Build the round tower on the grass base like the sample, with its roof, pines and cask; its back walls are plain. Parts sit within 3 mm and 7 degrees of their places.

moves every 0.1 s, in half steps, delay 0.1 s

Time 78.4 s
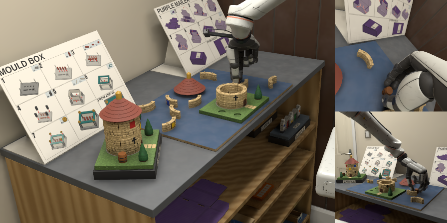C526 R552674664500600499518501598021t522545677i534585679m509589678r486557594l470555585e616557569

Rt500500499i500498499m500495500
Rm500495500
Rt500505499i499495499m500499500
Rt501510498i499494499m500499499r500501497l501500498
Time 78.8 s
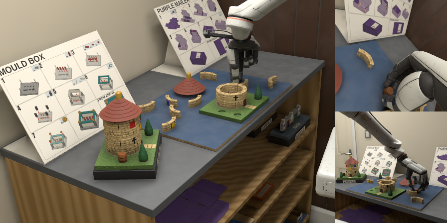C526 R552674665500600500518500598018t521544676i534582678m509584678r486557594l470555585e615557569

Rt501511498i499494499r500500496l501501496
R501496498m499497498r500500496
R500476494500496500500i499494498r500500496l501501496
R497452486500488500500r500500496l501501496
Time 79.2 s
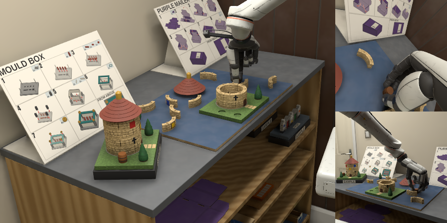C526 R552673664500600499518501598016t521546677i534581679m509585678r486557589l470556581e615557569

R489438462502472501500t501510498r500501496
R482442440500458500500r500501496l500501497
R480452428500450500500t501511497i498494498m500496498r499501496l500501497
R480462428500448500500t501512497i498493498r499501496l500501497
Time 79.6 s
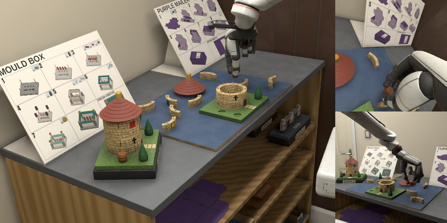C526 R549661655500600500494500600015t521546677i534581679m508585678r486558584l470558576e624554560

R480470428499448502500r499501497l500501497
R479474430497448501500r500502497
R482476435497452501500l500501498
R483480442497458501500
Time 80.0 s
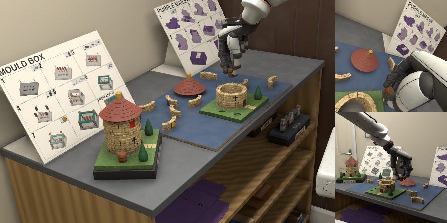C526 R545655640501600501457499590015t521547677i534581679m509585678r486559580l469559573e635553550

R484482445497460501500t502511497r499502499
R483482449497462501500
R485484449497462501500
R485484449497464501500
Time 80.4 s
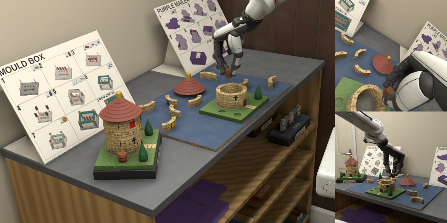C526 R541651628501600501432500573015t521547677i534581679m509585677r485561579l469560572e641553545

R485486449497464501500
R485488449496462500500
R484494447496460500500
R482498446497460501500
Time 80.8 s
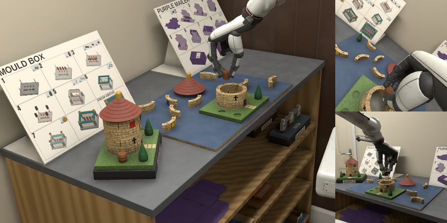C526 R538649617501600501414500551015t521547677i534581679m509585677r485561579l469560572e645553542

R483514444497460501500
R484532447497460501500
R488562459496470500500
R492582471496480500500
